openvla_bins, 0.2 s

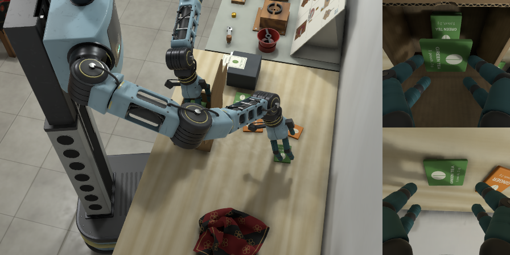R 313 56 1501, 42 59 69, 16 -80 58, 81, tips 19 -49 131, 19 49 131, -19 48 131, -19 -49 131. L 35 -70 1530, 32 62 71, 26 -78 57, 61, tips 18 38 131, 19 -39 131, -19 -33 131, -19 35 131. Base. Camera 1311, -4 -59 -80

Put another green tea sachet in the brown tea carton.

134 137 136 128 129 128 186 128 128 128 128 128 128 128 128 128 128 128 128 129 142 147 129 127 128 104 128 128 128 128 128 128 128 128 128 128 127 128 128 128 128
